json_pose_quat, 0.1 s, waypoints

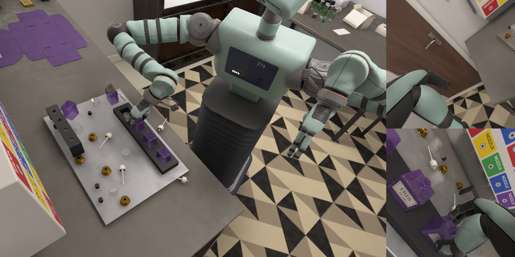R 444 -272 64, -10 -23 -97, 93 -36 -1, 29, tips 13 18 104, 20 60 105, 5 60 105. L 413 227 311, 0 0 -100, -100 0 0, 81, tips 13 10 103, 18 -89 104, 3 -90 105. Base. Camera 905 119 784, -60 -22 -77, -49 86 14
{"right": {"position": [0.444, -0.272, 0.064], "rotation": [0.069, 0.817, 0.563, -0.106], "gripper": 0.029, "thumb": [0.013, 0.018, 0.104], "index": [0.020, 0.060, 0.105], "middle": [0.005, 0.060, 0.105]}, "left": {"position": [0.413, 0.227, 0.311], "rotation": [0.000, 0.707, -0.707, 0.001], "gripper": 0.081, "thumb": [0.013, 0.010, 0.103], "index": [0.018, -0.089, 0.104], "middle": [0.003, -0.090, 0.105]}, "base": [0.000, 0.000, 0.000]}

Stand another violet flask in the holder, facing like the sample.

{"right": {"position": [0.444, -0.272, 0.065], "rotation": [0.072, 0.816, 0.563, -0.109], "gripper": 0.015, "thumb": [0.014, 0.033, 0.101], "index": [0.019, 0.051, 0.103], "middle": [0.005, 0.052, 0.102]}, "left": {"rotation": [0.000, 0.707, -0.707, -0.001]}}
